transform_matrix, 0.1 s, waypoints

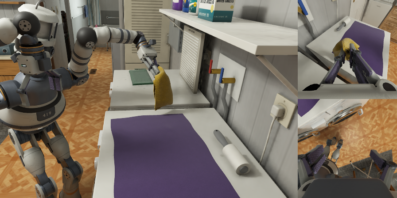R 370 -120 1063, 0 0 -100, 34 -94 0, 120. L 482 373 1052, 78 -29 -55, -27 -96 11, 9. Camera 1033 -398 1375, -55 71 -44, 78 62 3
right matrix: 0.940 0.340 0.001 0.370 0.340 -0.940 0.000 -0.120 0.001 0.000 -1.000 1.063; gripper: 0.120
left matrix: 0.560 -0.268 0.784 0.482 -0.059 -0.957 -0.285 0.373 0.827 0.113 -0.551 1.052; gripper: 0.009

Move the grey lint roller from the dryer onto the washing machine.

right matrix: 0.941 0.339 0.006 0.369 0.339 -0.941 0.003 -0.121 0.006 -0.001 -1.000 1.064
left matrix: 0.582 -0.379 0.719 0.441 -0.140 -0.918 -0.371 0.347 0.801 0.115 -0.587 1.048; gripper: 0.005
